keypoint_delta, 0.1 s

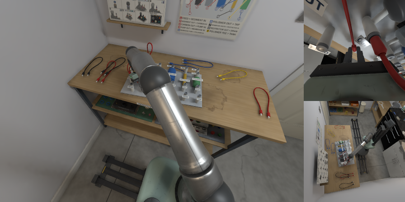R -52 576 528, 24 92 -31, 80 -1 60, 14. Base. Camera 1422, 0 80 59, 100 0 0

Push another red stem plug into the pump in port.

R508454490507502512485502496
